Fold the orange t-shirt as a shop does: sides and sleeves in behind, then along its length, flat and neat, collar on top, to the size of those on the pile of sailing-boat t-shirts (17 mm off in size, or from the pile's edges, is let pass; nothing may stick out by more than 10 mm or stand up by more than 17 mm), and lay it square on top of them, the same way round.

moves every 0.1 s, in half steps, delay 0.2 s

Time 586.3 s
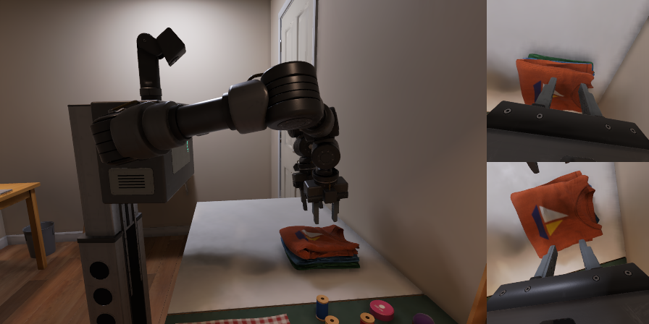C511 R556580437507597522600492502043e519494372 L556584475509599489600491503043e526495535

R490460513505502511500 L478486533503504508500
R490464513505502509500 L478488533503504506500
R493466511505502509500 L478492533503504506500
R493472509503502506500 L482496528503502506500
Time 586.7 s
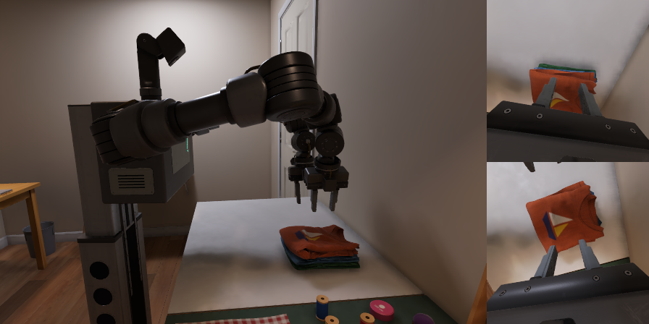C511 R554571440501597526600499500043e518490373 L551581482504600491600496500043e525492541

R493482507501502504500 L488498519
R496490503 L493498509
R500496502
hold
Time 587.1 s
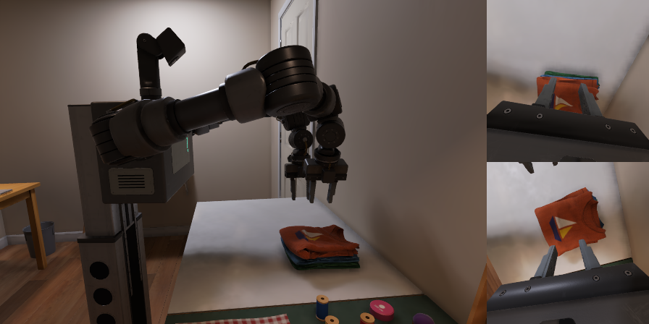C511 R553567441498596527600502499043e518488373 L548581486501600492600499499043e524492545

hold
hold
R498510502498498500500
R493522505496498499491 L500500500
R489536509494496499500
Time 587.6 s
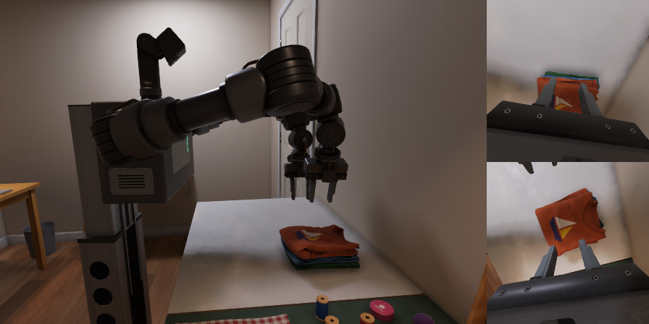C511 R553567442498596527600502500043e518489374 L548580486501600492600499499043e524492545

R486546512492496499490
R484552514490494499500
R484552516488494498492
R484550516488494497500
